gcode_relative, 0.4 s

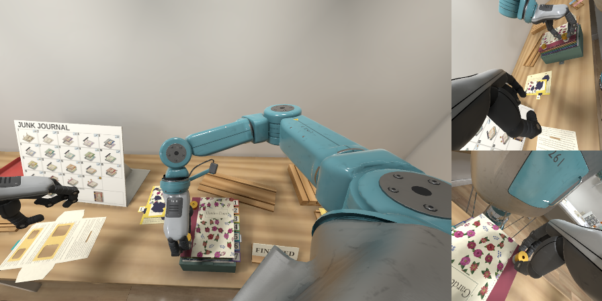R 327 -99 127, 0 0 -100, -72 70 0, 17, tips 15 29 124, 24 61 125, 6 61 125. L 548 102 202, 0 0 -100, -1 100 0, 20, tips 17 -22 106, 17 -71 108, 6 -43 74. Base. Head -43 40. Camera 136 -58 558, 56 -52 -64, -68 -73 0

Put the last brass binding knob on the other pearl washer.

T1 G91 G1 X-1.1 Y1.0 Z-1.4 A0.0 B0.0 C0.0 S2.8
T2 G91 G1 X0.0 Y0.0 Z0.0 A0.0 B0.0 C0.0 S20.2
